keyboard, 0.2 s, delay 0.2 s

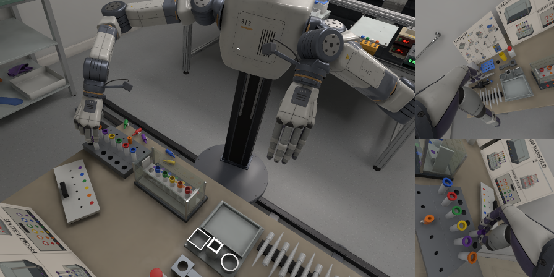R -321 709 682, -17 99 -1, 4 0 -100, 7, tips 15 35 124, 24 57 126, 6 58 125, -10 41 61, -21 40 56. L 210 463 476, 0 100 0, 37 0 93, 96, tips 15 12 123, 21 -106 124, 4 -106 125, -13 -107 122, -28 -104 102. Camera 1593, 6 71 70, 100 -9 0

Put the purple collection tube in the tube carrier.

R> r5 x7 ring 0 1 -3 little 0 1 -1
